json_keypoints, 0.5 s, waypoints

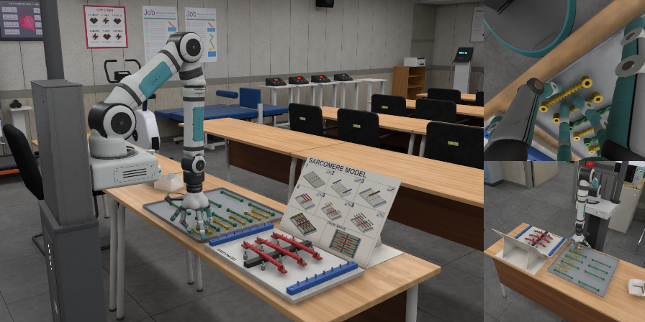R 356 55 739, 0 0 -100, 100 9 0, 28, tips 0 -22 147, 113 -37 129, 13 18 147, -13 18 146, -113 -37 129. Base. Camera -332 -1441 1404, 50 83 -24, 86 -51 -1
{"arm": {"points": [355.3, 55.0, 859.2, 331.9, 53.3, 739.2, 379.3, 57.6, 739.3], "thumb": [0.0, -21.6, 146.8], "index": [112.6, -36.8, 129.2], "middle": [12.9, 17.6, 146.8], "ring": [-12.7, 17.9, 146.5], "little": [-112.8, -36.6, 128.9]}, "base": [0.0, 0.0, 0.000]}

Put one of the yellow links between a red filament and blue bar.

{"arm": {"points": [355.8, 55.3, 859.2, 337.0, 53.9, 739.3, 374.0, 56.9, 739.2], "thumb": [0.0, -15.6, 146.8], "index": [112.6, -36.9, 129.1], "middle": [9.9, 13.6, 146.8], "ring": [-9.7, 13.9, 146.5], "little": [-112.3, -36.4, 128.7]}, "base": [-0.1, -0.6, 0.000]}
